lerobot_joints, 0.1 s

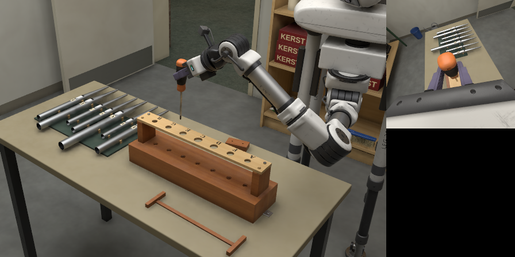R joints -8 92 52 101 72 73 8, 553 -437 350, -21 -79 -58, -96 27 -1, 33. Torso joints 521. Base. Camera 1710 153 933, -78 -37 -51, -44 90 1
{"j1.pos": -8.4, "j2.pos": 92.3, "j3.pos": 51.7, "j4.pos": 100.6, "j5.pos": 72.0, "j6.pos": 72.7, "j7.pos": 7.8, "grip.pos": 30, "t1.pos": 521.1, "forward.pos": 0.0, "left.pos": 0.0, "turn_left.pos": 0.0}

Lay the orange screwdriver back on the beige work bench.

{"j1.pos": -20.5, "j2.pos": 92.5, "j3.pos": 49.5, "j4.pos": 112.2, "j5.pos": 75.9, "j6.pos": 71.7, "j7.pos": -5.2, "grip.pos": 0, "t1.pos": 521.7, "forward.pos": 0.0, "left.pos": 0.0, "turn_left.pos": 0.0}
